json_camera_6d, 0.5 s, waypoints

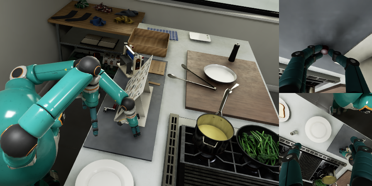R -186 97 931, -10 77 62, -35 -62 71, 126, tips 0 -75 146, 12 74 147, -12 74 147. L -23 223 1399, 15 71 69, -31 -63 72, 13, tips 0 15 144, 12 -16 146, -12 -15 146. Base. Camera 1078, 10 -78 -62
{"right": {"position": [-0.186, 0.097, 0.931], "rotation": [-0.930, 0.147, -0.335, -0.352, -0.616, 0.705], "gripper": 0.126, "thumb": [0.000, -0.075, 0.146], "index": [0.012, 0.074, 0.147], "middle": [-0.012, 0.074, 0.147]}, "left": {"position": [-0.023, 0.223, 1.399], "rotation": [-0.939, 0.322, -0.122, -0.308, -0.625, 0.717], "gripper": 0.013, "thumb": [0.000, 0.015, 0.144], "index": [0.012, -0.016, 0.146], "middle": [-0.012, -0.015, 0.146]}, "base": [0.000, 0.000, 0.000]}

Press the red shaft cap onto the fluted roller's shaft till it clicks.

{"right": {"position": [-0.186, 0.097, 0.932], "rotation": [-0.930, 0.147, -0.335, -0.352, -0.616, 0.705], "gripper": 0.126, "thumb": [0.000, -0.075, 0.146], "index": [0.012, 0.074, 0.147], "middle": [-0.012, 0.074, 0.147]}, "left": {"position": [-0.024, 0.225, 1.397], "rotation": [-0.939, 0.321, -0.124, -0.308, -0.624, 0.718], "gripper": 0.000, "thumb": [0.000, 0.009, 0.142], "index": [0.012, -0.011, 0.144], "middle": [-0.012, -0.009, 0.144]}, "base": [0.000, 0.000, 0.000]}
